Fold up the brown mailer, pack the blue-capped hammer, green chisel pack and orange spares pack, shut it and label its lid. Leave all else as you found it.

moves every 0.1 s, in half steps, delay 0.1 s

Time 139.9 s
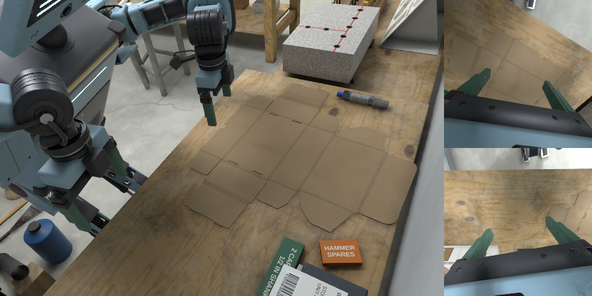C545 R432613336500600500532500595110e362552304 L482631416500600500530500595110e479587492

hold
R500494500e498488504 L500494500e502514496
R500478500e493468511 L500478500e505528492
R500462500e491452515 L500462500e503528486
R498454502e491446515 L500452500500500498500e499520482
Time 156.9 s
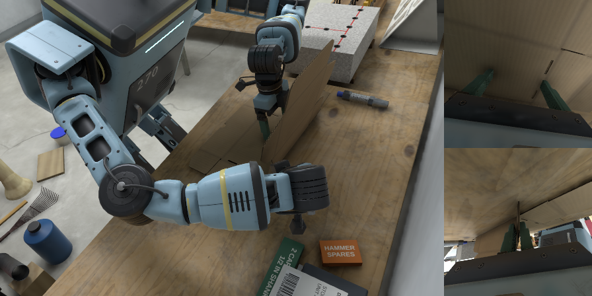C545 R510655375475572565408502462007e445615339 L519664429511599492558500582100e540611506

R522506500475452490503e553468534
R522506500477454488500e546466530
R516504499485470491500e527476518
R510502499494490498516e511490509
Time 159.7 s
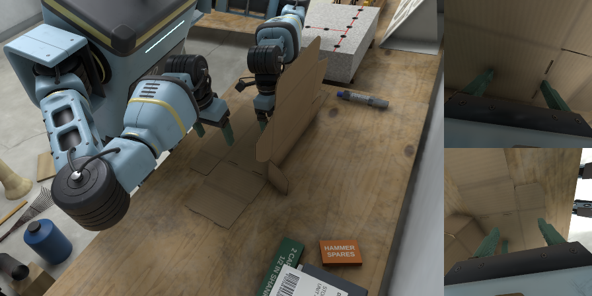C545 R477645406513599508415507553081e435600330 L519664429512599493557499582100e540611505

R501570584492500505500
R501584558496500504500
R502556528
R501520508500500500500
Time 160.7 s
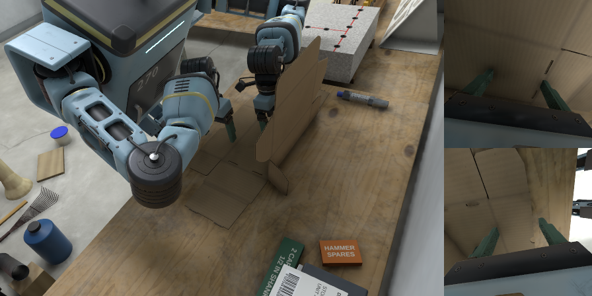C545 R477660423510600502415507552084e455610346 L519664429512599493557499582100e540611505

hold
hold
hold
R512514501
R520526502500502500500
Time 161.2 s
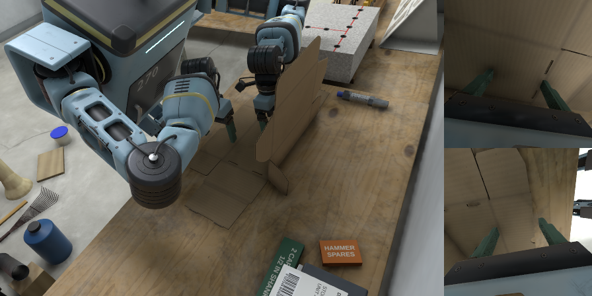C545 R477661422510600502415507553084e455611346 L519664429512599493557499582100e540611505

R514522499
R508512497
R508508495
R513506491
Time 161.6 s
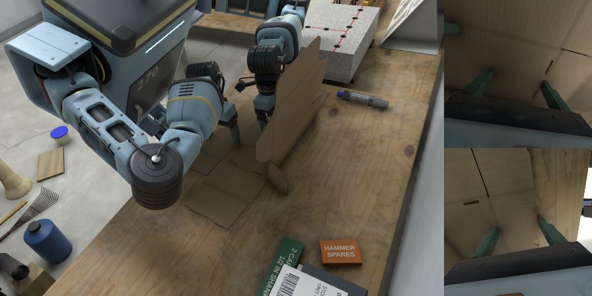C545 R479664423509600502415506553084e455612346 L519664429512599492557499582100e540611505

R513500491
R511494493 L498528502
R504494498
R500498502
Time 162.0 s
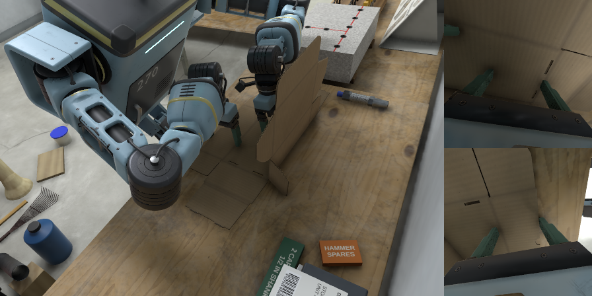C545 R480663422508600502416506553085e455611346 L520664429512599492557499582100e540611505

R500506502
R502512500
R506510496
R511508493 L498528502
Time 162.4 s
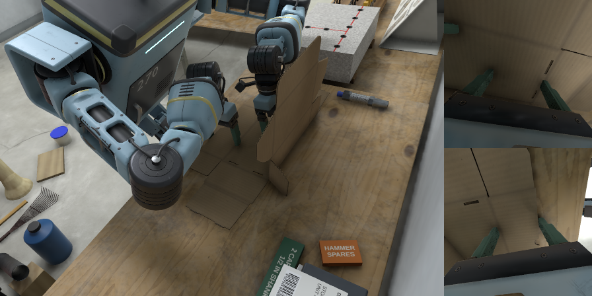C545 R480664422509600502416507553084e455612346 L520664429512599492557499582100e540611505

R511502493
R511496493e500488494
R511484493498500496500
R511470493496500494500
